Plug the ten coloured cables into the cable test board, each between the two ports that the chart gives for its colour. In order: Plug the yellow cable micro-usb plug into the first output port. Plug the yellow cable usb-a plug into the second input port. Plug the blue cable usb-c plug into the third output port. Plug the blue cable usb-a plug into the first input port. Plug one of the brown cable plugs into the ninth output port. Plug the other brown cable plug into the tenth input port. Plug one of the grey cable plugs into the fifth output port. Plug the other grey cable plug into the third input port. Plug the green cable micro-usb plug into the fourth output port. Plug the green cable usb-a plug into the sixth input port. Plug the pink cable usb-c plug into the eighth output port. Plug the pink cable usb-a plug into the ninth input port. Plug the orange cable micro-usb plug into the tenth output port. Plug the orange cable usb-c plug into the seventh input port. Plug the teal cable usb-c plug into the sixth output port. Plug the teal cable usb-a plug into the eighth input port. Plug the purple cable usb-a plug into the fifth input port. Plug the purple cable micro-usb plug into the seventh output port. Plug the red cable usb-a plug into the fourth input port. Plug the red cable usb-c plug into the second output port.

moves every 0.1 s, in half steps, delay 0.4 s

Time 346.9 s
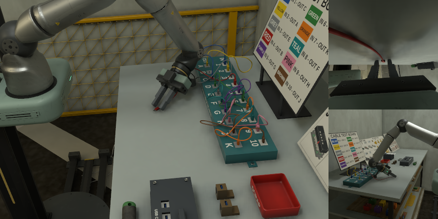C533 R485661498445557440574500433024e469557502

hold
hold
hold
hold
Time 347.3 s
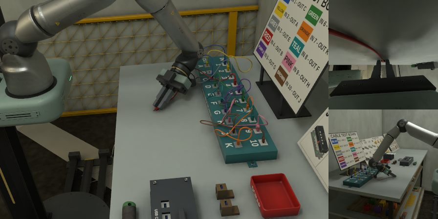C533 R485661498445557440574500433010e469557502

R500490500
R502478501501500498500
R508456506502500492500
R515436514503502486500
R526422528503506475500
R538416541507508463500
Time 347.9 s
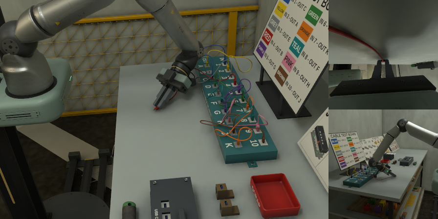C533 R485657498445558440574500433010e468555502

R547420550510510456500e446426500
R551432554513512451500e449436499
R562458559517516442500e452446503
R568480567521518435500e456456507
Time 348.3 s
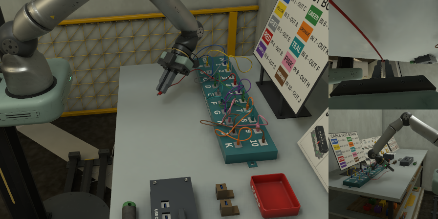C533 R492640505458572445569486429010e460541503

R572496571525522432500
R575502575530524430500
R575504575535524433500
R573506574536522435500
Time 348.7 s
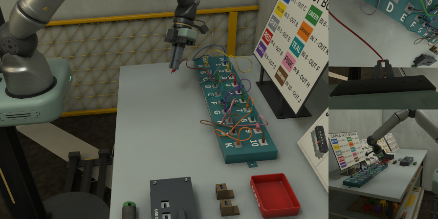C533 R504632517484589457553471420010e449529503

R569518572533518447500
R563534567527514460500
R552550552520510472500
R537556538513506482500
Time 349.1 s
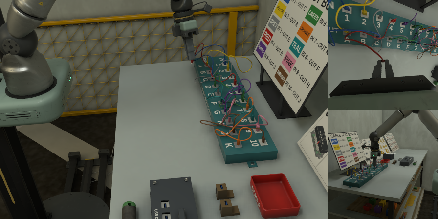C533 R522633535530594482519475405010e443523507

R521556521
R507550508502500496500e523526522
R500536500
R499524497
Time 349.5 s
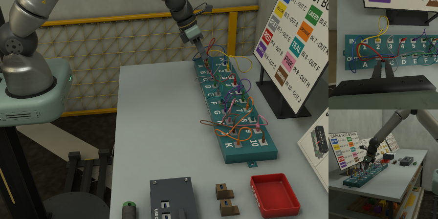C533 R532643546545589491509486401010e447528517

R500514500
R500510500
hold
hold
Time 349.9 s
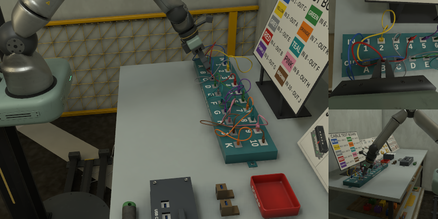C533 R532650546546588492509486401010e450532521

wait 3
R498502499
R501496498
R512496499
R521498499
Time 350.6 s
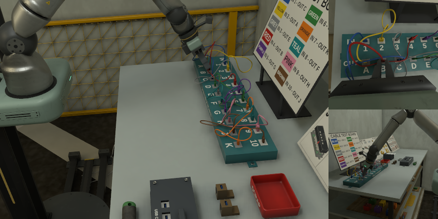C533 R532650546547588492508486401010e450532521

R518504500
R509506500
R494504499
R482502500
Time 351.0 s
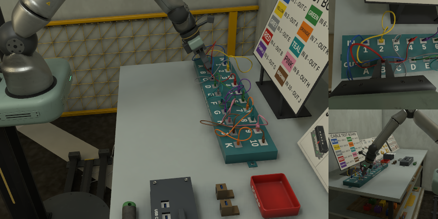C533 R534649546546588492509486401010e452533520

R479500498
R485500499
R494504499
R500506500
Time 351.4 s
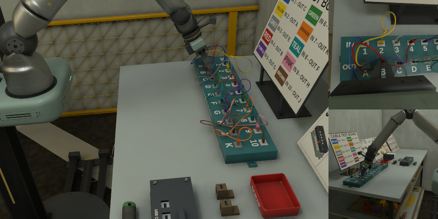C533 R534650546546588492509486401010e451533521

hold
hold
hold
hold
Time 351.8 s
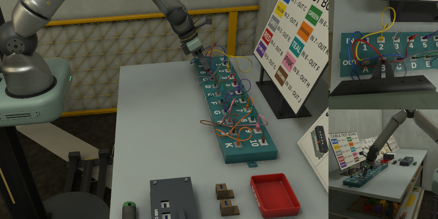C533 R532650546546588492509486401010e450532521

hold
R504502500
R506502501
R509500500
R506502501
R504502500
R504500502
R501502503500500496500
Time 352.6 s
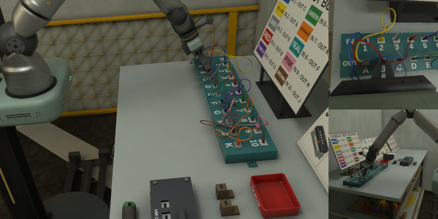C533 R533650546546588492509486401010e451533521

R500502504500500491500
R498502508503500488500
R496502507508500488500
R499502506509498487500e480496541
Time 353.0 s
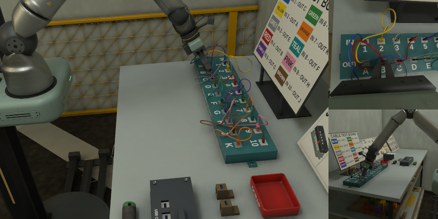C533 R533651546548587492508486401010e451533522

R498502504507498490500
R496504503506498492500
R497504501506500492500e489500522
R497504501506500492500e499500502
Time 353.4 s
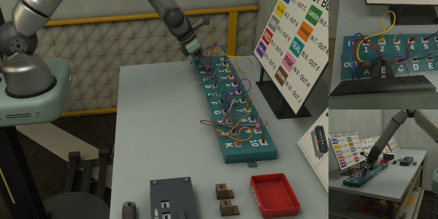C533 R533651546555583495507489401010e446532531

R497508501511498496500e511498474
R499510497513498500500e521498448
R499510497512500503500e518500458
R499514497e512506486
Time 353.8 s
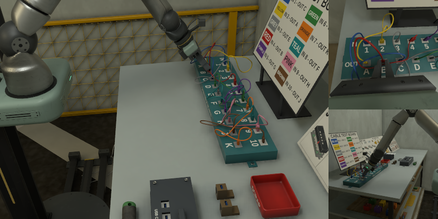C533 R532651546561579498507493401010e444532534

R501520498500500504500
R501522498499500506500
R501522498
hold
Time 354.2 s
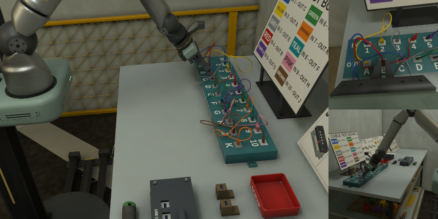C533 R532652546561579505508500400010e447531527

R501516498
hold
hold
R501512498
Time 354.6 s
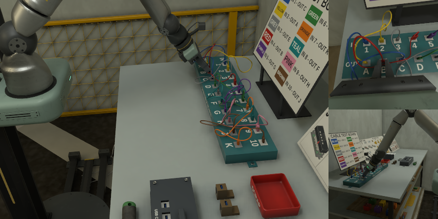C533 R532652546560580505508500400010e448532527

R501506498499500502500
R501502498500500500500
R501496498501500498500
hold
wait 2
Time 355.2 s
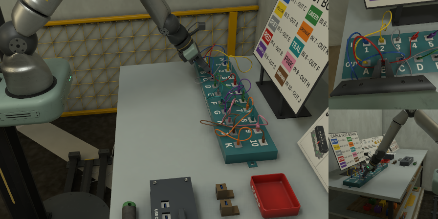C533 R532652546560580505508500400010e448532527

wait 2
R500498500499500497524
hold
R498502499
R498502499
R496494498
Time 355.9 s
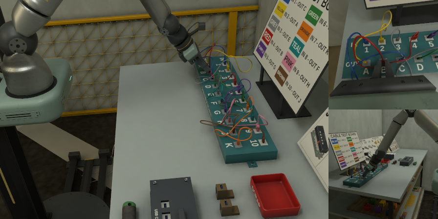C533 R532652546560580505508500400010e448531526

R493482501
R488466501
R483452498499500502500
R475438492499500506500
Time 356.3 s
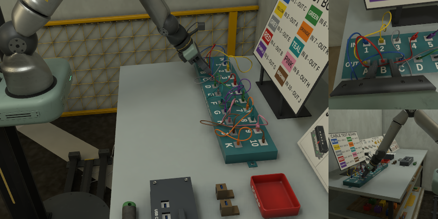C533 R532652546561579505508500400034e447531526

R469432485499500511500
R469434481499500515500e417480582
R469440476499500520500e432490567
R467446468497502525500e448492543
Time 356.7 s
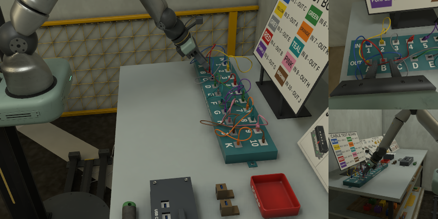C533 R529644545560580505508500400034e438524530

R452446452496500536500e460498536
R435444437495500547500e473506538
R425452430494500553500e492518539
R427464431494500553500e513530537
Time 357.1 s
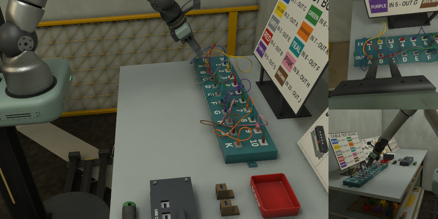C533 R522629540550587505508501400034e423520543

R444476446497500543500e522532528
R465486467498500528500
R482494482497500514500
hold
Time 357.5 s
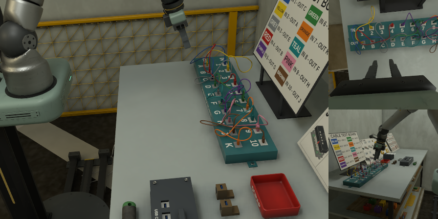C533 R508618527518598502508500400034e419523550

hold
hold
hold
hold
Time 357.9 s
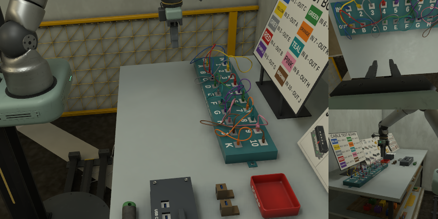C533 R501615521500600500508500400034e422525552

hold
hold
hold
hold
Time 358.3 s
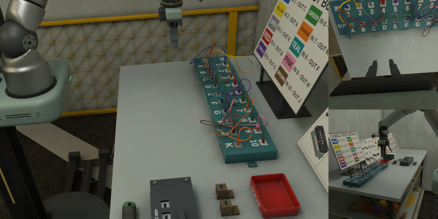C533 R501615521500600500508500400034e422525552

hold
hold
hold
hold
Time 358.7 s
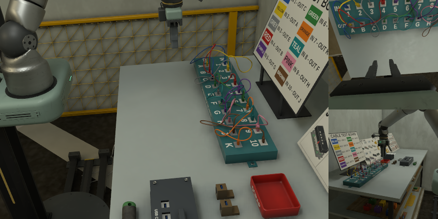C533 R501615521500600500508500400034e422525552

done
